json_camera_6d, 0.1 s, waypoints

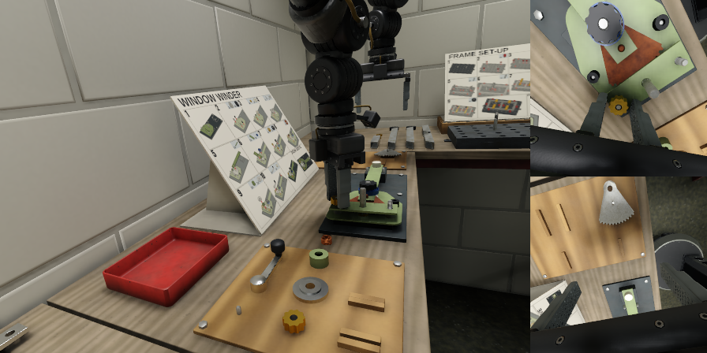R 325 -194 830, 11 95 29, 90 3 -43, 110. L 134 38 550, 10 95 29, 25 26 -93, 32. Base. Camera 1126, -11 -95 -29
{"right": {"position": [0.325, -0.194, 0.830], "rotation": [0.416, -0.312, 0.854, 0.903, 0.029, -0.429], "gripper": 0.110}, "left": {"position": [0.134, 0.038, 0.550], "rotation": [0.964, -0.167, 0.209, 0.247, 0.255, -0.935], "gripper": 0.032}, "base": [0.000, 0.000, 0.000]}

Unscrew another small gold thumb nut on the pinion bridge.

{"right": {"position": [0.325, -0.194, 0.830], "rotation": [0.408, -0.312, 0.858, 0.906, 0.026, -0.422], "gripper": 0.110}, "left": {"position": [0.135, 0.038, 0.550], "rotation": [0.888, 0.040, -0.458, -0.447, 0.305, -0.841], "gripper": 0.032}, "base": [0.000, 0.000, 0.000]}
